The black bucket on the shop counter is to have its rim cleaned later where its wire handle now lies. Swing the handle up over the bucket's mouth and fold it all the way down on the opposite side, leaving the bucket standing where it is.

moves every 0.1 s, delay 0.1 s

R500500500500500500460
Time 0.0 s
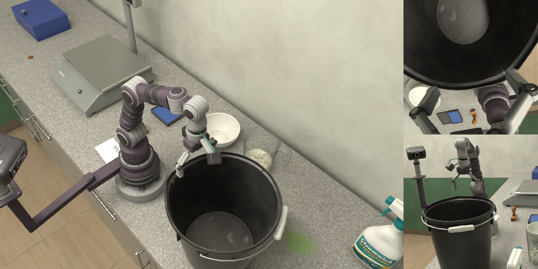C549 R498674375500600500426500432092e462641403

R511498501498496498460
R528495502494490495460
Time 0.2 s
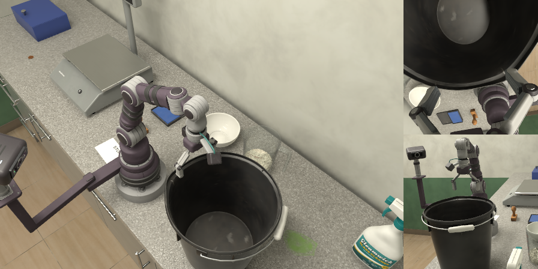C549 R498674375500600500427500432091e462641403

R543492502490486492500
R550492503487484490460
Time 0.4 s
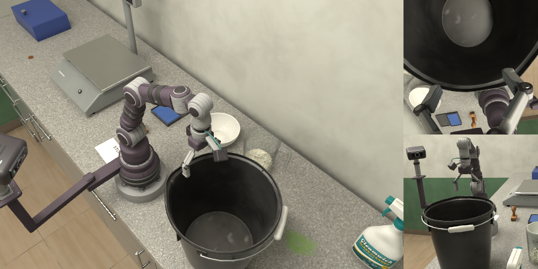C549 R504672375504600495432499427079e465642402

R551493502484484490460
R550495503482485491460
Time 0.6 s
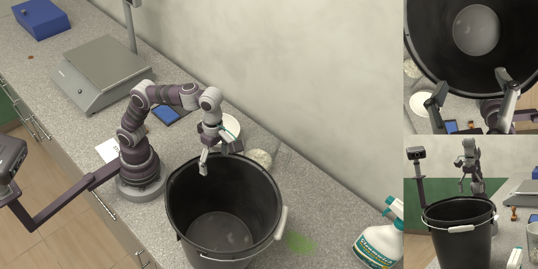C549 R513671376510599488439496421061e469643402

R548496502481486492467
R545498503480488494500
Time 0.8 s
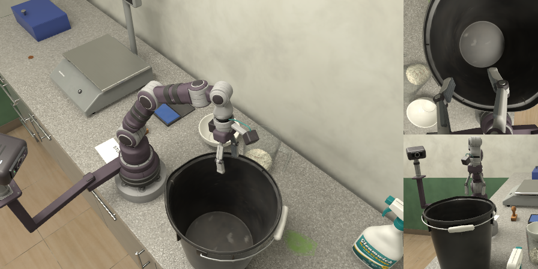C549 R520671376516596478445490417042e474645403

R542500502478489495500
R539502502477491497500
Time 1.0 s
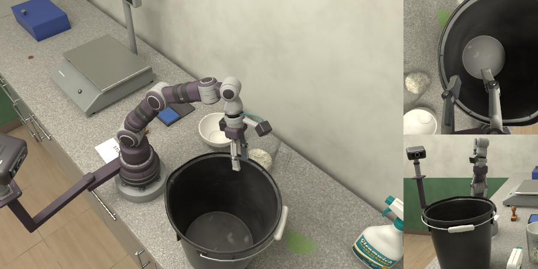C549 R527671376520593468450482415028e478647405

R535504502476492498500
R532505502476493499500
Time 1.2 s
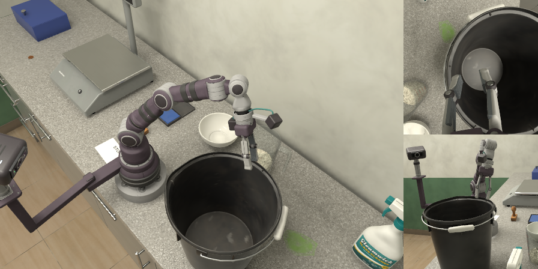C549 R532671376522589460453474416028e480648407

R529506502476494501500
R526507502476494502500
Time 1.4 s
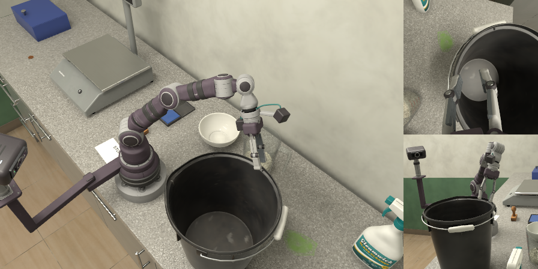C549 R537672377524583449456463418028e483651410

R523509502476495503500
R520510501476496504500
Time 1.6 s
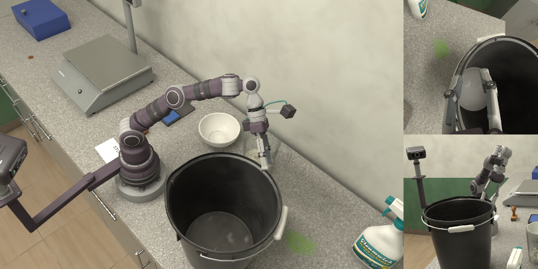C549 R541673377524576439459451423028e486654413

R518511501476496506500
R516511501476497507500
